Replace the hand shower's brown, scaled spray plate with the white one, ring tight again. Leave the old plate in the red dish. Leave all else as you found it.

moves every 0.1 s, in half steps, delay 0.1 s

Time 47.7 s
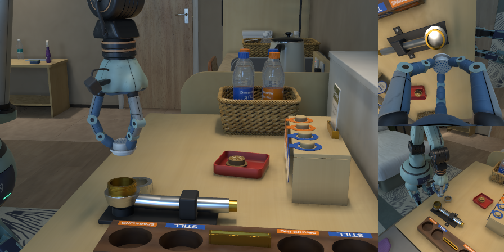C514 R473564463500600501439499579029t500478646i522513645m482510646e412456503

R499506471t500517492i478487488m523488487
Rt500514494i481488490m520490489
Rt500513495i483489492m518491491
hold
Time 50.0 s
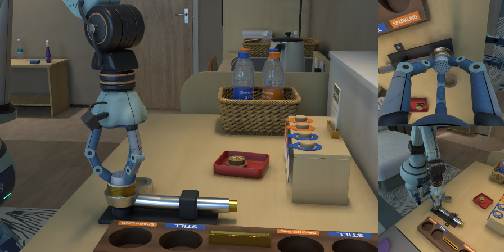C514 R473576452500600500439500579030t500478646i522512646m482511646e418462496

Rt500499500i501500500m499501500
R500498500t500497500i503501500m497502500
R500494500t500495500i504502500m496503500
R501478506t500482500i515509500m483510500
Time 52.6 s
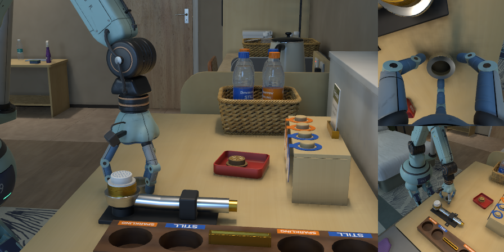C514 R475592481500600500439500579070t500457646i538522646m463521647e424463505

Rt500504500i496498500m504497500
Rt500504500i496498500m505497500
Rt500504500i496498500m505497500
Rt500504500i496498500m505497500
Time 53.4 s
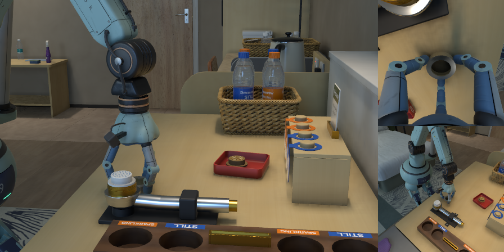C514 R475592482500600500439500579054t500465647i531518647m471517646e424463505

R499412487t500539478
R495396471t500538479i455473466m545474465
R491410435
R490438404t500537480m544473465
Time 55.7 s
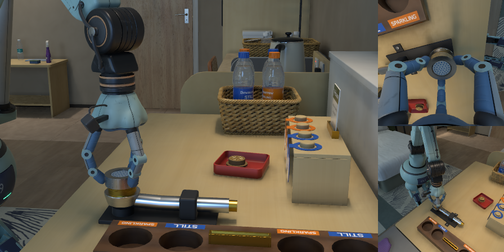C514 R473577452500600500439500579050t500468645i530518646m473517646e418463496

R500506500
hold
hold
R500504500500516500500
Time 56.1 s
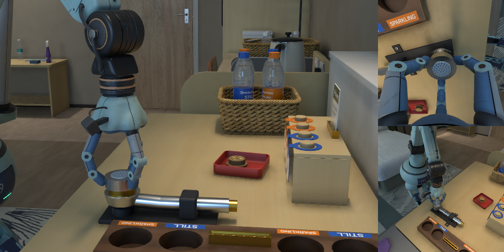C514 R473578452500600500439500579050t500468645i530518646m473517646e418463496

R500504500500536500500
R500504500500566500500
R500504500501594498500
R499504497501606498500
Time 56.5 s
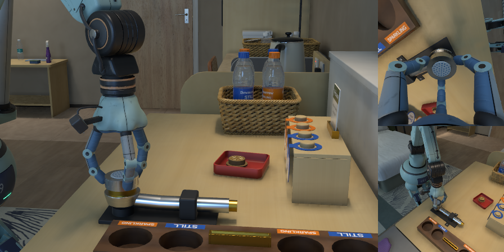C514 R473578452500600500471500596050t500467645i530518646m473517646e419463496

R499504497500608500500
R498504499500608500500
R498504499499610497500
R498504499499610497500
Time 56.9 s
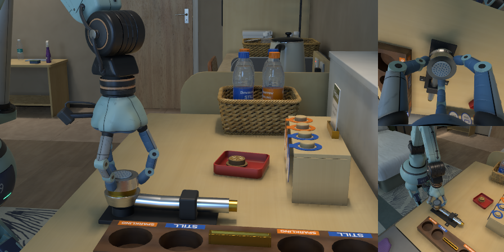C514 R473578451500600500541500591050t500468645i530518646m473517646e419463496

R498504499500610500500
R498504499500608500500
R498504499501608498500
R498504499499608497500
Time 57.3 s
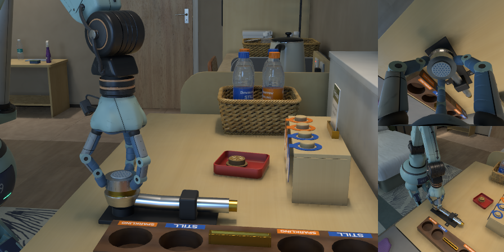C514 R472578451499600500595501532050t500468645i530518646m473517646e419463496

R497504501498608499500
R497504501500608500500
R497504501500610500500i455471466m544472466
R497504501500610500500
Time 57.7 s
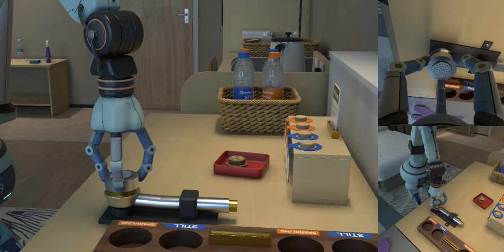C514 R472578452500600500583501444050t500468645i530518646m473517646e418463496

R497504501498608499500
R499504502498608499500
R499504502500608500500
R499504502500610500500
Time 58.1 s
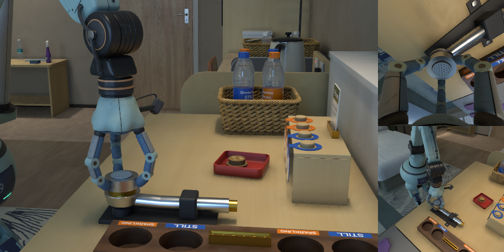C514 R472578452500600500516500401050t500467645i530518646m473517646e418463496

R499504502500610500500
R499504502500610500500
R501504503500610500500
R502504501500608500500
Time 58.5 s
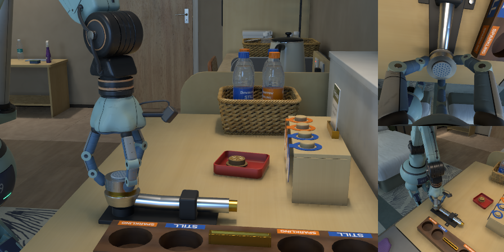C514 R472578452500600501438500422050t500467645i530518646m473517646e418463496

R502504501500608500500
R502504501500610500500
R502504501500610500500
R500504500500608500500
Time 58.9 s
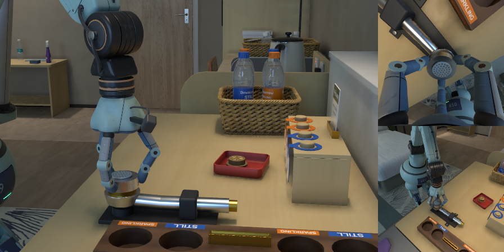C514 R472578452500600500400500492050t500467645i530518646m473517646e418463496

R501504498500600500500
R500504500500564500500
R500504500500524500500
hold
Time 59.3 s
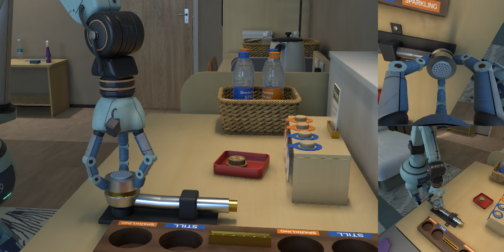C514 R473578452500600500412500547050t500467645i530518646m473517646e418463496

hold
R500500500t500529487i463477477m535477478
R500498500500498500500t500511497i486491496m513491496
R500496500500494500500t500499500i501500500m499500500
R500498500500486500500t500497500i502501500m498502500
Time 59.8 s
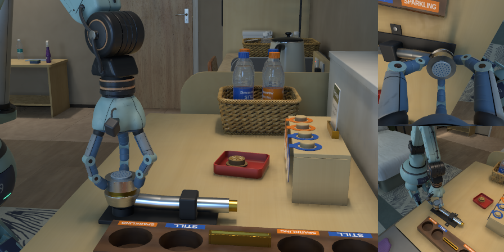C514 R473578452500600500412500548051t500466645i530518646m472517646e418463496

R498498499500450500500t500496500i504502500m497503500
R498498499500412500500t500495500i504502500m494504500
R498500499500394500500t500495501m493503500
R498502499500390500500t500497501m495501500
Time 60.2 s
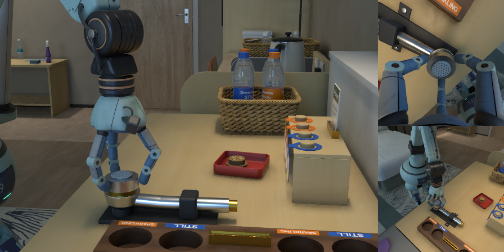C514 R472578452500600500400500503062t500461646i535520646m467520646e418463496

R498500499499388502500m498500500
R500500500499390502500
R500500500502390501500
R500500500502390501500
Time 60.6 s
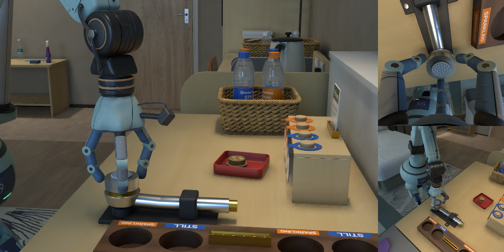C514 R472578452500600500431500427067t500459647i536521646m464521646e418463496

R501500498500390500500
R501500498500390500500
R500500500499390502500
R500500500499390502500
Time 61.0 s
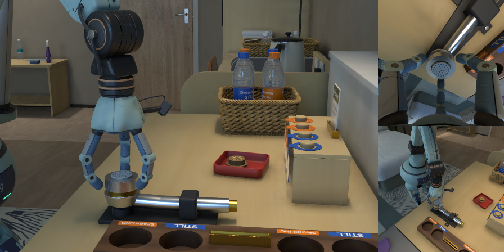C514 R472578452500600500508500400067t500459647i536521646m464521646e418463496

R500500500500392500500
R500500500500390500500
R500500500500390500500
R500500500500390500500
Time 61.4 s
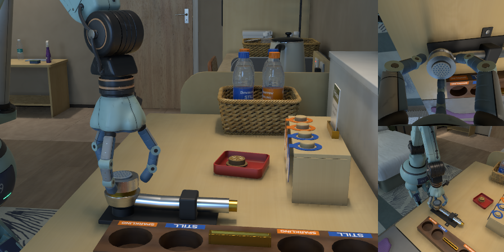C514 R472578452500600500572500431067t500459647i536521646m464521646e418463496

R500500500499390502500
R500500500499390502500
R500500500499390502500
R500500500499390502500
